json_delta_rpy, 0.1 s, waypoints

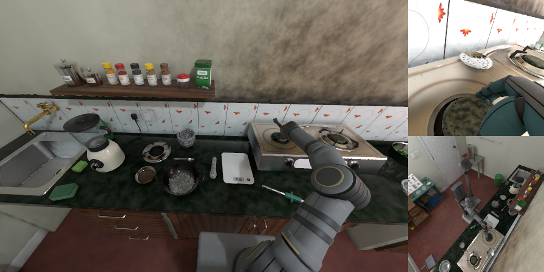R 650 -260 163, 47 17 -87, 35 -94 0, 79, tips 13 -8 104, 17 87 105, 3 82 106. Base. Head 3 41. Camera 24 163 698, 75 4 -66, 5 -100 0

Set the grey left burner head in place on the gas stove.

{"arm": {"position": {"x": 0.3, "y": -1.3, "z": -0.1}, "rotation": {"roll": -0.1, "pitch": 0.0, "yaw": 0.0}, "grip": 1.00, "thumb": {"thumb_x": -0.2, "thumb_y": -1.7, "thumb_z": -0.5}, "index": {"index_x": 0.9, "index_y": 1.0, "index_z": 0.5}, "middle": {"middle_x": 1.5, "middle_y": 12.9, "middle_z": -1.5}}, "base": {"forward": 0.2, "left": -0.3, "turn_left": 0.0}, "head": {"pan": 0.2, "tilt": 0.0}}
